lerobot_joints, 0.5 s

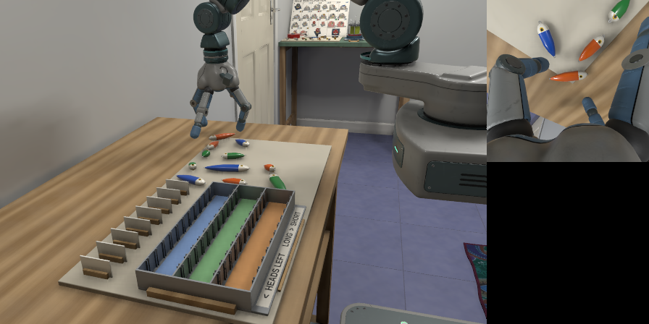R joints 34 -28 35 104 3 42 2, 589 -148 51, -1 -3 -100, 98 -18 0, 87, tips 0 -53 157, 124 0 138, 0 53 157, -124 0 138. Torso joints 572. Base. Camera 235 796 370, 28 -88 -39, -96 -29 -4
{"j1.pos": 34.1, "j2.pos": -27.9, "j3.pos": 34.6, "j4.pos": 103.6, "j5.pos": 2.6, "j6.pos": 42.1, "j7.pos": 2.3, "grip.pos": 54, "thumb_x.pos": 0.0, "thumb_y.pos": -53.3, "thumb_z.pos": 157.1, "index_x.pos": 123.8, "index_y.pos": 0.0, "index_z.pos": 138.4, "middle_x.pos": 0.0, "middle_y.pos": 53.0, "middle_z.pos": 157.5, "ring_x.pos": -123.8, "ring_y.pos": 0.0, "ring_z.pos": 138.4, "t1.pos": 571.9, "forward.pos": 0.0, "left.pos": 0.0, "turn_left.pos": 0.0}

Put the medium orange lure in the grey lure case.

{"j1.pos": 38.0, "j2.pos": -33.6, "j3.pos": 33.6, "j4.pos": 105.5, "j5.pos": 4.5, "j6.pos": 39.1, "j7.pos": -30.6, "grip.pos": 55, "thumb_x.pos": 0.0, "thumb_y.pos": -53.5, "thumb_z.pos": 157.0, "index_x.pos": 123.9, "index_y.pos": 0.0, "index_z.pos": 138.1, "middle_x.pos": 0.0, "middle_y.pos": 53.7, "middle_z.pos": 157.9, "ring_x.pos": -123.9, "ring_y.pos": 0.0, "ring_z.pos": 137.9, "t1.pos": 571.9, "forward.pos": 0.1, "left.pos": 0.0, "turn_left.pos": 0.0}
